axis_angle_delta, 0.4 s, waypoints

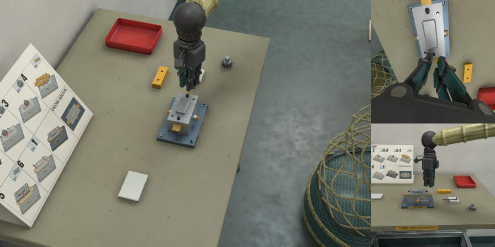R 832 18 131, -1 1 -100, 71 -71 -1, 14. Camera 930 1039 1132, -5 -65 -76, -100 8 0

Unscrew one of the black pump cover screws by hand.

position: -0.8 -0.2 -2.9; rotation: -0.17 -0.31 -0.93 2.8
